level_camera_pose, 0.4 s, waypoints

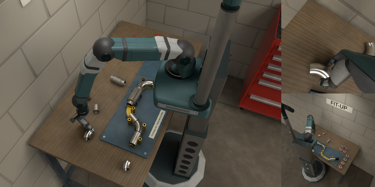R -290 1278 707, 44 80 -41, -58 60 54, 29, tips 15 16 124, 15 77 125, 6 44 74. Base. Camera 2162, 0 80 60, 100 0 0
R428820427544580459442560554029t500500500i500500500m500500500 B500500500

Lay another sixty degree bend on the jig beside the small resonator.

R428821427544580459442560555029m501500500
